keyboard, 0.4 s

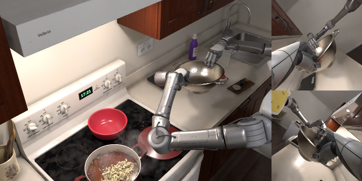R 455 1002 1585, -34 87 -36, -60 -50 -63, 0, tips 17 42 133, 25 55 135, 6 55 135, -12 56 131. L 279 1002 1404, 34 87 35, -61 49 -63, 0, tips 17 -43 133, 25 -55 136, 5 -55 136, -11 -58 131. Base. Camera 1248, -1 60 80, 100 1 0

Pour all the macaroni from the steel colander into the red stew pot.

R> thumb 0 0 -1 ring 0 -1 -1
